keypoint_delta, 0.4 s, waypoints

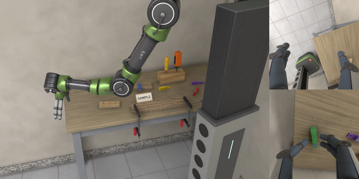R 616 992 1778, -12 98 13, -83 -2 -56, 31, tips 0 -25 145, 12 23 146, -12 23 146. L -396 873 1201, -6 99 8, 18 -7 98, 126, tips 0 75 145, 12 -74 147, -12 -74 147. Base. Camera 1038, 0 53 85, 100 1 0

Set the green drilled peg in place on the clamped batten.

R496526504500501500501501500t500500500i500500500m500500500 L500500500500500500500500500 B500500500
